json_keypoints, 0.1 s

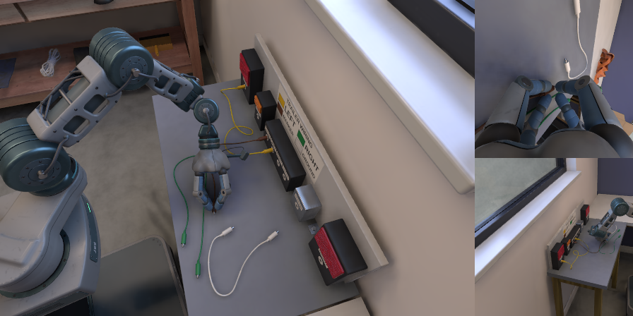R 479 2 827, -26 -73 -63, -82 -18 55, 17, tips 0 -19 157, 17 0 156, 0 17 156, -19 0 157. Base. Camera 410 -312 1556, 23 49 -84, 91 -41 0
{"arm": {"points": [510.6, 89.8, 902.6, 494.2, 5.6, 816.7, 464.3, -0.9, 836.6], "thumb": [0.0, -18.7, 157.2], "index": [17.3, 0.0, 155.8], "middle": [0.0, 16.8, 156.2], "ring": [-19.3, 0.0, 156.6]}, "base": [0.0, 0.0, 0.000]}

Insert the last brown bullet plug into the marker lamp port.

{"arm": {"points": [504.3, 88.9, 908.8, 486.1, 4.8, 823.4, 457.4, -1.1, 842.4], "thumb": [0.0, -17.7, 156.6], "index": [17.4, 0.0, 155.8], "middle": [0.0, 17.5, 155.6], "ring": [-17.0, 0.0, 155.6]}, "base": [0.1, 0.0, 0.000]}
